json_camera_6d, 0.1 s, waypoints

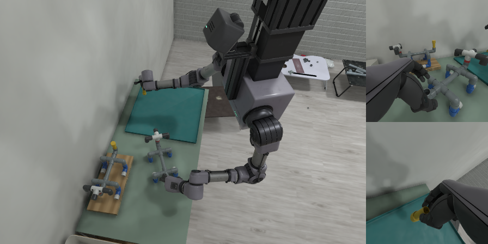R -287 -254 1767, -3 59 81, -37 -76 54, 13, tips 15 30 124, 21 59 125, 5 56 125, -11 40 63, -27 38 56. L -62 301 1317, -10 5 99, 98 15 9, 55, tips 15 -12 124, 24 -82 125, 5 -82 125, -11 -40 66, -27 -38 59. Base. Camera 1428, 3 -57 -82
{"right": {"position": [-0.287, -0.254, 1.767], "rotation": [-0.930, 0.276, -0.242, -0.365, -0.758, 0.541], "gripper": 0.013, "thumb": [0.015, 0.030, 0.124], "index": [0.021, 0.059, 0.125], "middle": [0.005, 0.056, 0.125], "ring": [-0.011, 0.040, 0.063], "little": [-0.027, 0.038, 0.056]}, "left": {"position": [-0.062, 0.301, 1.317], "rotation": [0.149, -0.987, 0.064, 0.984, 0.154, 0.087], "gripper": 0.055, "thumb": [0.015, -0.012, 0.124], "index": [0.024, -0.082, 0.125], "middle": [0.005, -0.082, 0.125], "ring": [-0.011, -0.040, 0.066], "little": [-0.027, -0.038, 0.059]}, "base": [0.000, 0.000, 0.000]}

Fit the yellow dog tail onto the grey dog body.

{"right": {"position": [-0.290, -0.249, 1.749], "rotation": [-0.917, 0.287, -0.277, -0.398, -0.720, 0.569], "gripper": 0.000, "thumb": [0.017, 0.045, 0.119], "index": [0.020, 0.051, 0.123], "middle": [0.005, 0.048, 0.122], "ring": [-0.011, 0.040, 0.062], "little": [-0.027, 0.038, 0.055]}, "left": {"position": [-0.075, 0.290, 1.318], "rotation": [0.160, -0.987, -0.018, 0.981, 0.157, 0.113], "gripper": 0.055, "thumb": [0.015, -0.013, 0.124], "index": [0.024, -0.081, 0.125], "middle": [0.005, -0.082, 0.125], "ring": [-0.012, -0.040, 0.065], "little": [-0.027, -0.038, 0.059]}, "base": [0.000, 0.000, 0.000]}
